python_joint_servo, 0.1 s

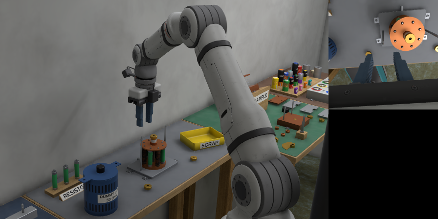R joints 38 43 78 0 59 -27, 557 -395 1000, 0 0 -100, -20 -98 0, 35. Torso joints 541. Camera -109 852 1603, 40 -84 -37, -90 -44 4
arm.servo_j([0.672, 0.743, 1.366, 0.002, 1.037, -0.472])
arm.gripper.move(0.035)
torso.move(0.541)

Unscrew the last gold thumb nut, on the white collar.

arm.servo_j([0.730, 0.829, 1.238, -0.002, 1.074, -0.528])
